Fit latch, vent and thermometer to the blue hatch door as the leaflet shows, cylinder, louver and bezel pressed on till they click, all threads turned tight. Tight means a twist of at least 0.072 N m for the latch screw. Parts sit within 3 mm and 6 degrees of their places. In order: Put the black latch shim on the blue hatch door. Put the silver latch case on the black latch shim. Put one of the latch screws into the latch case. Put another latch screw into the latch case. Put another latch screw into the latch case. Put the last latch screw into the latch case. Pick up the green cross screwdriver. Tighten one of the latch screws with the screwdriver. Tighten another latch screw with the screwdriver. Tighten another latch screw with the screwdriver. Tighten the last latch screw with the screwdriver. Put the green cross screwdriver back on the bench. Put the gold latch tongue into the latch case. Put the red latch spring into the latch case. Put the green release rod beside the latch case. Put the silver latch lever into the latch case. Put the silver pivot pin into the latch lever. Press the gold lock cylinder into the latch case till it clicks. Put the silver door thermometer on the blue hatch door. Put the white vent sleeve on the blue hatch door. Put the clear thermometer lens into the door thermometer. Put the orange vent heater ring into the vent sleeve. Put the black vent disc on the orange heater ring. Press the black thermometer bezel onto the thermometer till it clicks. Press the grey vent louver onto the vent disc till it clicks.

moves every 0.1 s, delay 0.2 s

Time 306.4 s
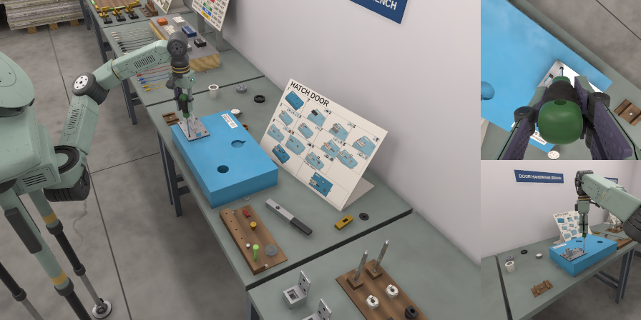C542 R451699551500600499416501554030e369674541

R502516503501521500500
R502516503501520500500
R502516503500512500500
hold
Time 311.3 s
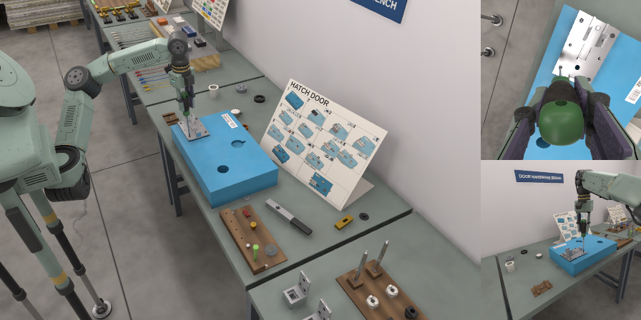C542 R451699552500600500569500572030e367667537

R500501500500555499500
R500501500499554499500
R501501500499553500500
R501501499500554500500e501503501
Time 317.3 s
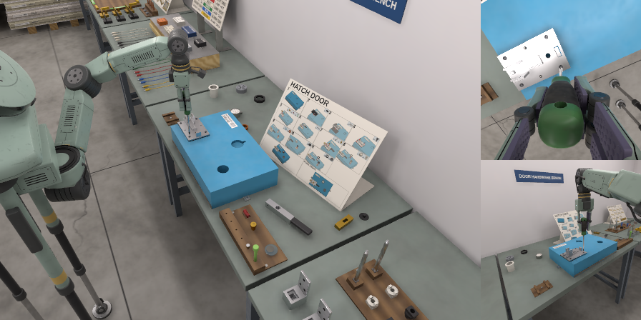C542 R452697551500600499512499401030e367665536

R500500501500441500500e501501501
R500500501500441500500e499498499
R499500500500441500500e500500500
R499499500500442500500e500501501
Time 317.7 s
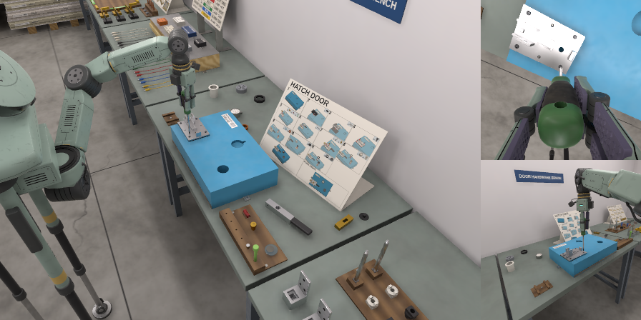C542 R452697551501600500590499457030e367665536

R499500500499440500500e500500500
R499500500499440500500e500499499
R499500500500444501500e500500500
R499499500500466501500
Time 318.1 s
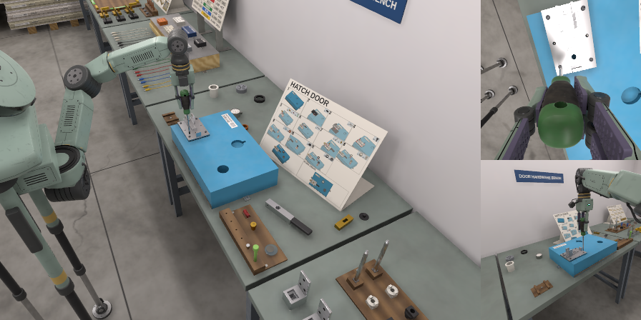C542 R451697551501600499590500543030e367665536

R500500500500488500500
hold
hold
R500500499
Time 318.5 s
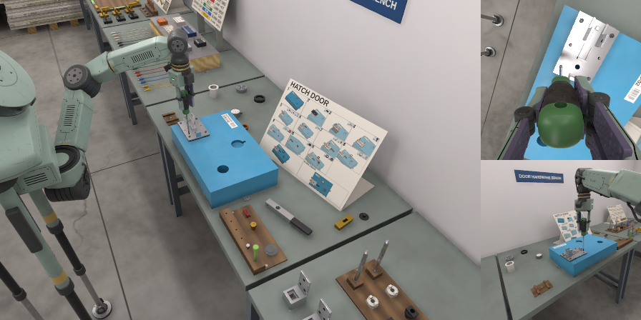C542 R451697551500600500564500577030e367664536

R501502498
R501505499
R500507500500504500500
R500505500500523500500
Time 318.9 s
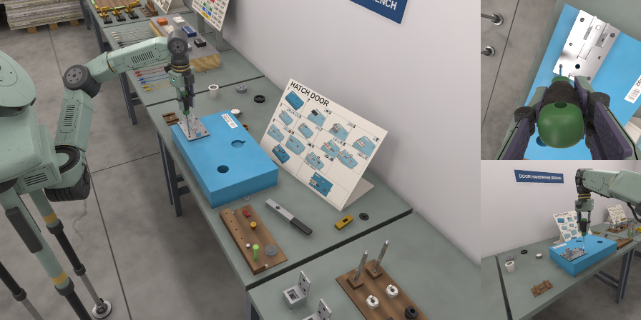C542 R452698551500600500564500577030e367665536

R500502500500540500500
R500500500500530500500
hold
hold
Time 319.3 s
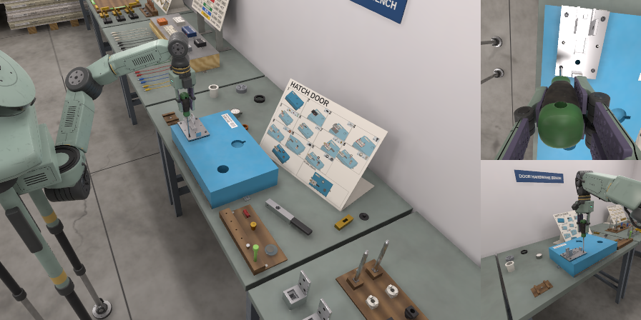C542 R451699551500600500589500545030e367668538

R500500499500500500500
R500500500500502500500
R500500500500509500500
R500500500500516500500
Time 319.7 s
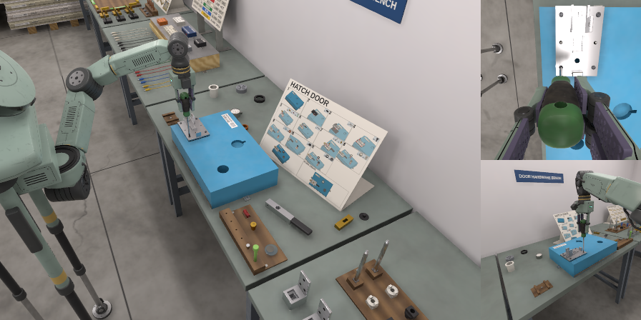C542 R451699551500600500590500543030e367668538

R500500500500519500500
R500500500500520500500
R500500500500520500500
R500500500500521500500
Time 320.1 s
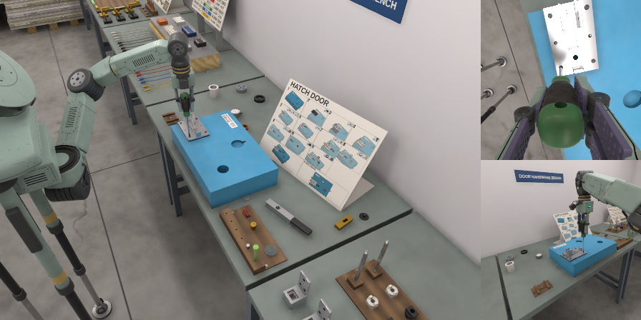C542 R451699551500600500598500521030e368670539

R500500500500521500500
R500500500500520500500e503509504
R500500500500519500500
R500500500500520500500
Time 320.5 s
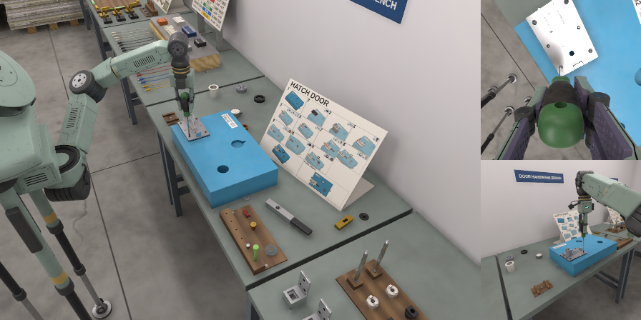C542 R451699551500600500599500485030e369673540

R500500500500520500500
R500500500500519500500
R500500500500520500500e498495498
R500500500500520500500e498493497
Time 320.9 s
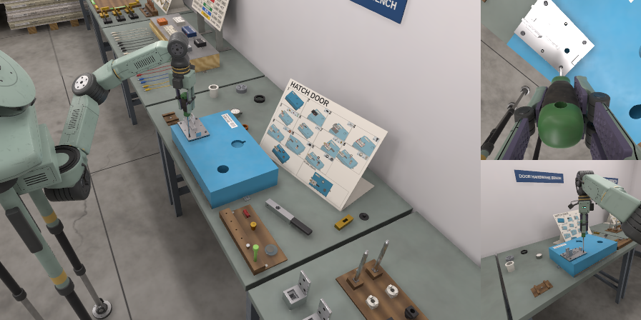C542 R451699551500600500590500456030e369676541

R499500500500520500500
R499500500500520500500
R500500501499520500500
R500500500500520501500
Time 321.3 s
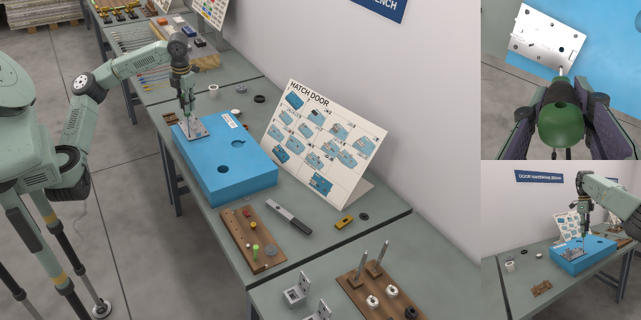C542 R451699551500600500575500434030e369674541

R500500500500520501500e498493497
R500500500500520500500
R499499500500520500500e499497499
R500500500500520501500
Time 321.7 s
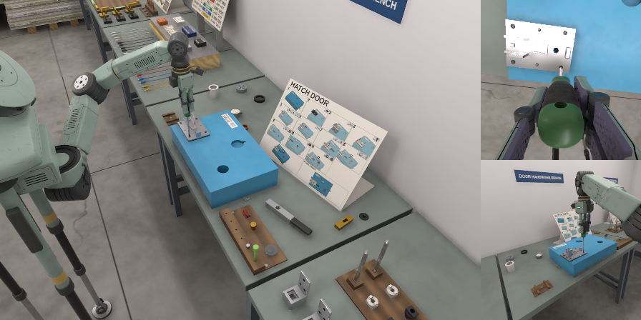C542 R451699551500600500548500412030e369674541

R500500500500520501500
R499500500500520500500
R499500500500520500500e500501500
R500500500500520501500e497493496
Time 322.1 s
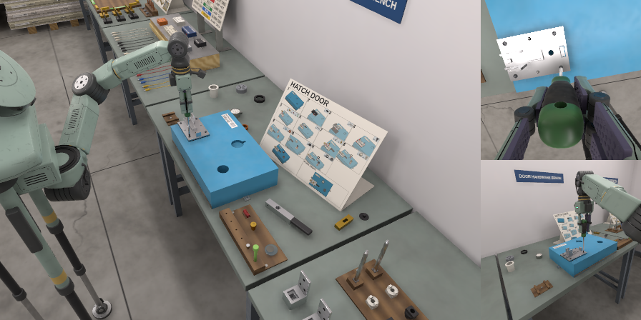C542 R451699551500600500518500402030e369675541

R500500500500520501500
R500499500500520501500
R500499501500520501500
R500500501500519500500
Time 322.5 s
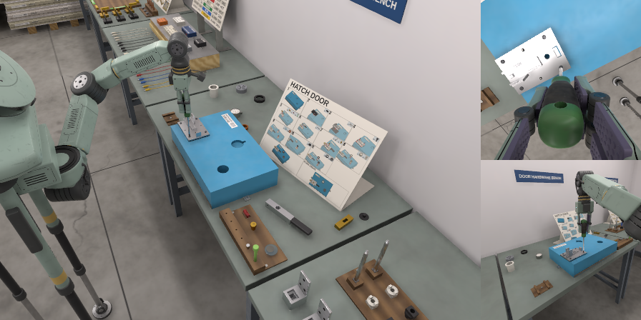C542 R451699551500600500487500401030e369674541

R500500500500520500500
R500500500501520500500e498496498
R500500500500520500500e496490496
R500500500500520500500
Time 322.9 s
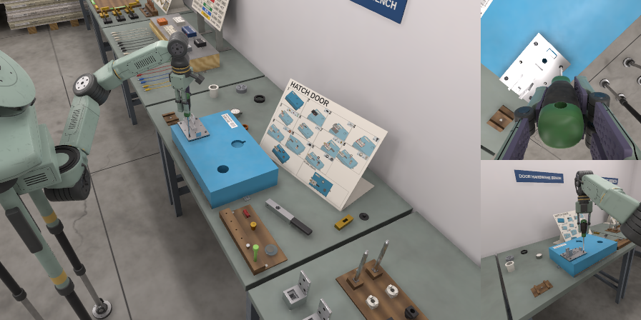C542 R451699551500600500458500409030e369675541

R500500500501521500500
R500500500500520500500
R500500501500520500500
R500500500500520500500
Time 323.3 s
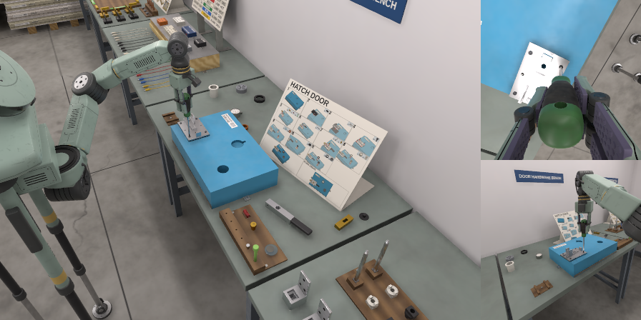C542 R451699551500600500432500427030e369675541

R500500500501520500500e498494497
R500500500501520500500e497491496
R500500500500520500500
R500500501500520500500
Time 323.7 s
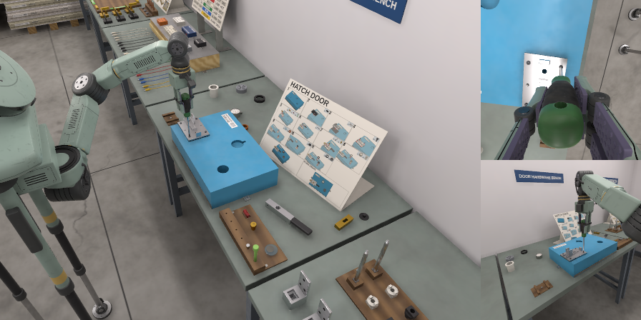C542 R451699551500600500413500451030e369674541

R500500500500520500500
R500500500501520500500
R501500500501520501500e498494497
R501501500500520501500e497489495
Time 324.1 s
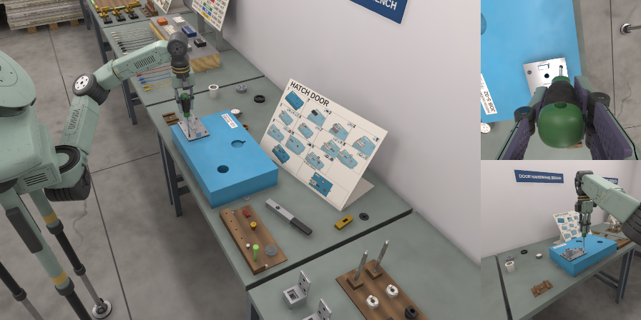C542 R451699551501600500403500476030e369676541

R500500500500520500500
R500500500501520500500
R500500500500520500500
R500500500500520500500
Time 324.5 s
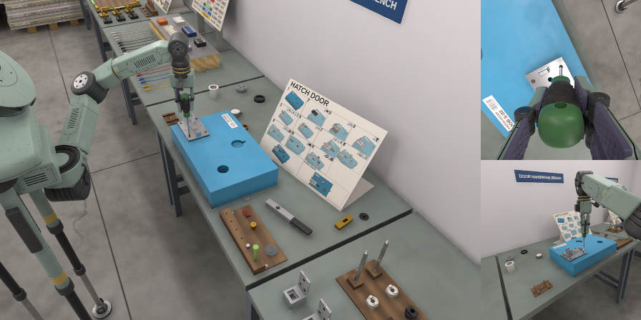C542 R452699551500600500401500511030e369674541

R500500500500520500500e500501500
R500500500500520500500e497493497
R500500500500520500500
R500500500501520500500
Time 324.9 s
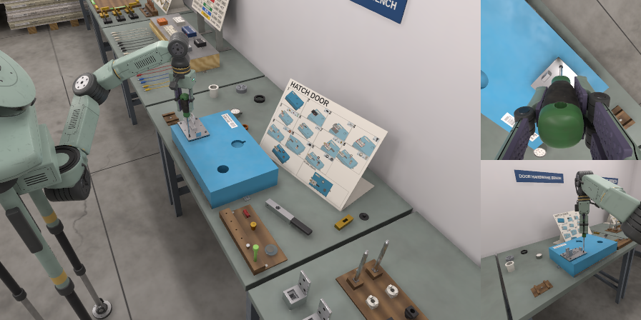C542 R452700551500600500407500538030e370675541

R500500500501520500500
R500500500500520500500
R500500500500520500500
R500500500500519500500
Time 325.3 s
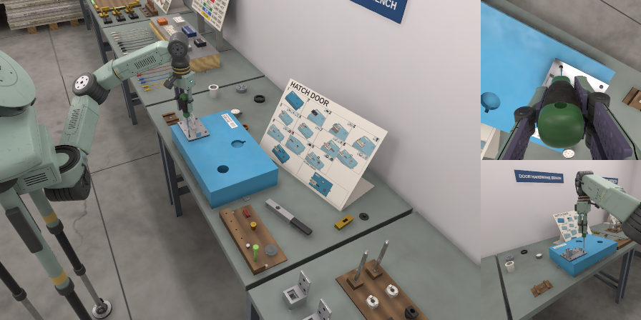C542 R452700551500600500426500567030e370676541

R500500500500512500500
hold
hold
R500495500
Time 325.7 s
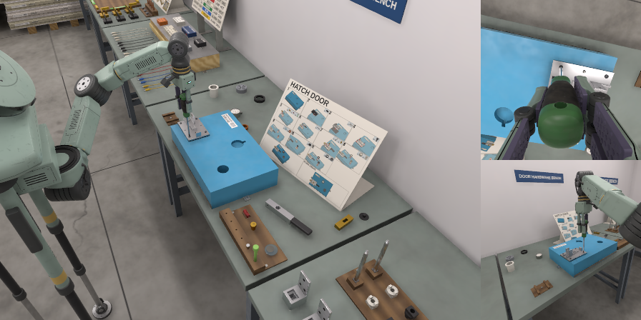C542 R452700551500600500439500579030e370677542

R500490500500496500500
R500492500500475500500
R500497500500453500500e495485493
R500500501500443500500
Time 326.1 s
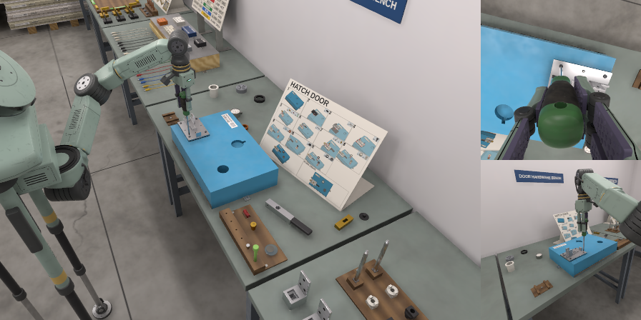C542 R452697551500600500427500569030e371675541

R499499501500441500500
R499499500500442500500
R500500500500442500500
R500500500500440500500
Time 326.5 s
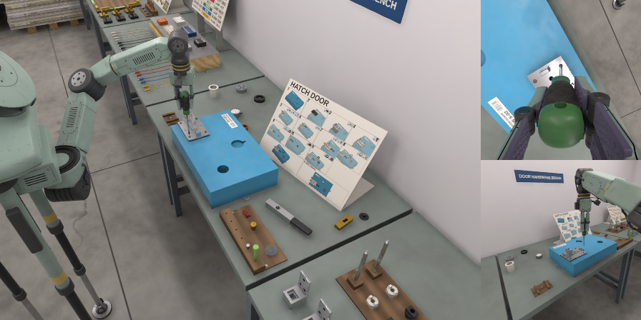C542 R451697551500600500401500488030e368668538

R499499500500440500500e497493496
R499499500500441500500e499502502
R500500500500441500500e499501501
R500500499500441500500e500502501
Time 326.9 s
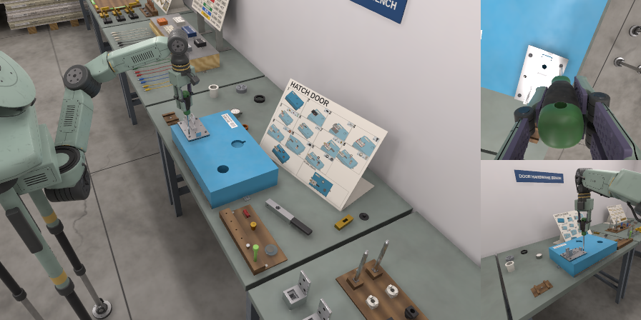C542 R451697551500600500448500415030e367665536

R500499499500442500500
R500500500500441500500e500500500
R499500500500442500500e500502501
R500500500500441500500e500502501
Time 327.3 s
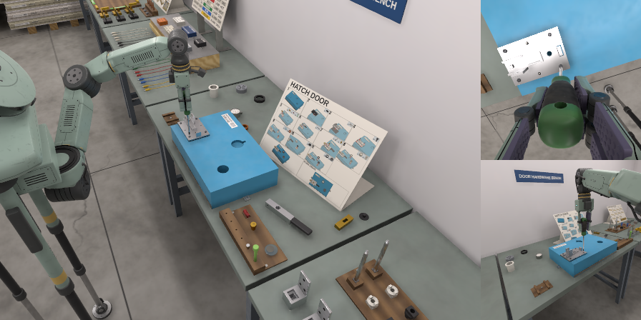C542 R451697551500600500534500406030e367665536

R500499499500441500500e500498499
R500499499500441500500e500498499
R500500500500441500500e501501501
R501500500500441500500e501500500
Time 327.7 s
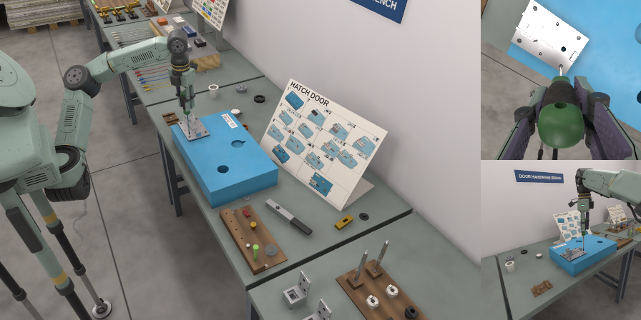C542 R451697551500600500594500467030e367665536

R501500500500442500500e501502501
R500499500500442500500e500498499
R500500500499444500500e501501501
R500500500500466500500e501505503
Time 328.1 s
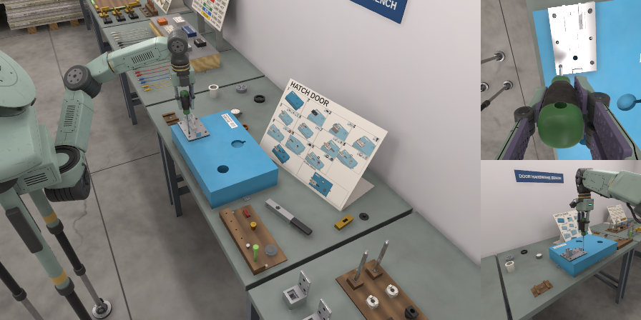C542 R452697551500600500584500554030e367665536

R500500500500489500500
hold
hold
R501503500500500500500
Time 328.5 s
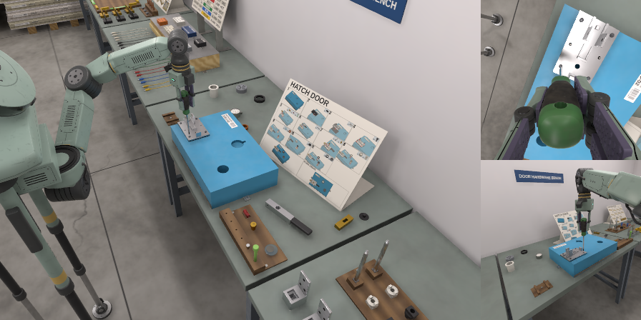C542 R451697551500600500565500576030e367666536

R501506499
R500507499
R500505500500501500500
R500504500500507500500
R500503499500513500500
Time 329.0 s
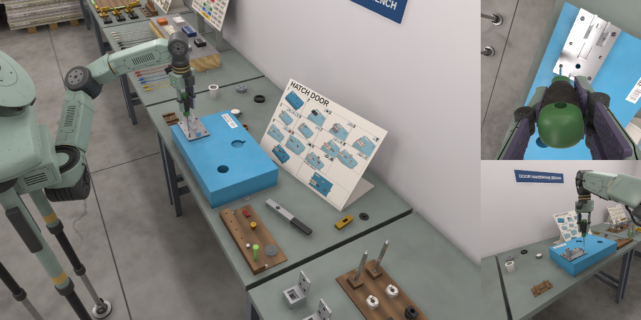C542 R452699551500600500565500576030e367667537

R500503500500510500500
R500503500499504500500
hold
hold
